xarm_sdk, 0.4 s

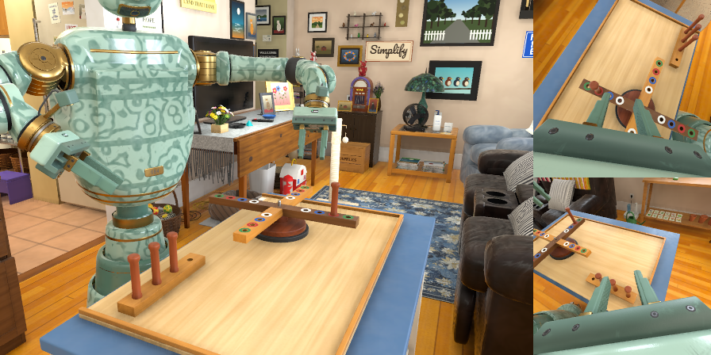R 509 -285 1024, 53 59 -61, 80 -59 11, 42. L 540 222 1005, 29 -46 -84, -85 -53 0, 42. Base. Camera 1180 -584 1230, -68 68 -27, 71 71 1
right.set_servo_cartesian([508.9, -285.0, 1024.4, 169.5, -51.9, 61.6])
right.set_gripper_position(324)
left.set_servo_cartesian([539.8, 222.4, 1004.9, -179.9, -33.1, -57.9])
left.set_gripper_position(323)
base.move(0.0, 0.0, 0.0)

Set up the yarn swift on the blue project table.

right.set_servo_cartesian([518.5, -281.5, 941.8, 177.7, -36.7, 50.0])
left.set_servo_cartesian([447.0, 223.6, 1022.3, -180.2, -39.4, -60.3])
base.move(-0.1, -0.1, 0.0)
